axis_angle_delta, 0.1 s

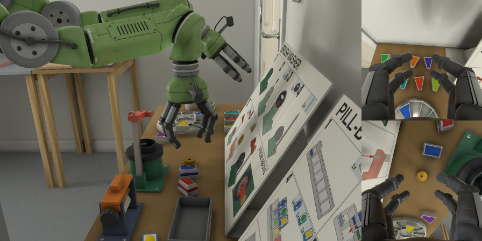R 522 57 871, 0 -1 -100, -91 -41 0, 58, tips 18 -40 147, 18 34 147, -18 33 147, -18 -33 147. L 654 314 969, 71 3 -70, 5 -100 0, 34, tips 18 25 147, 18 -25 146, -18 -25 146, -18 25 146. Base. Camera 611 -721 1197, -13 93 -34, 99 12 -5

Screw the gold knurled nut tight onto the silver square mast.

right position: 0.0 0.0 -0.5; rotation: 0.68 -0.73 -0.03 0.4; gripper: 3.7; thumb: 0.0 1.2 0.0; index: 0.0 -1.2 0.0; middle: 0.0 -1.2 0.0; ring: 0.0 1.2 0.0
left position: 0.0 0.0 0.0; index: 0.0 0.0 0.0; middle: 0.0 -0.1 0.0; ring: 0.0 0.0 0.0
base: 0.0 0.0 0.0
